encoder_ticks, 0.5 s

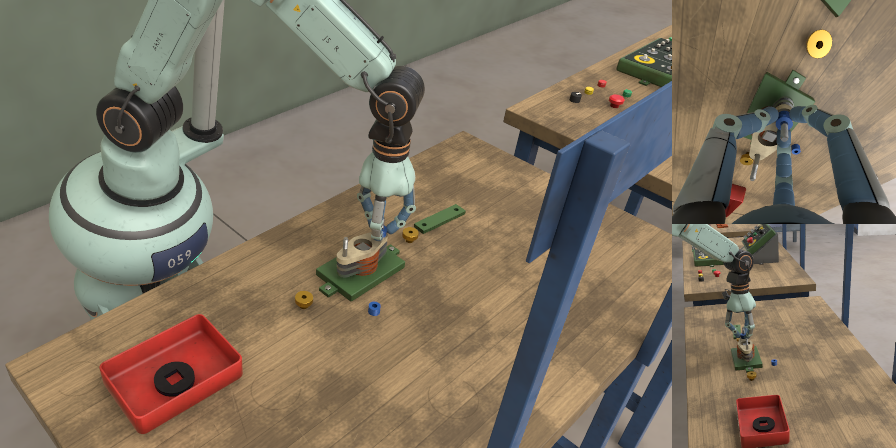R joints -18 14 104 -6 52 30, 427 134 77, 0 -2 -100, 99 -15 1, 18, tips 0 -16 146, 14 8 147, -16 9 147. Torso joints 190. Base. Camera 911 -649 791, -47 63 -61, 78 62 5
1844,2209,3226,1985,2645,2385,18,0,-16,146,14,8,147,-16,9,147,190,0,0,2048

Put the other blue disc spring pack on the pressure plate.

1844,2209,3227,1985,2645,2385,30,0,-23,146,20,12,147,-20,12,146,190,0,0,2048
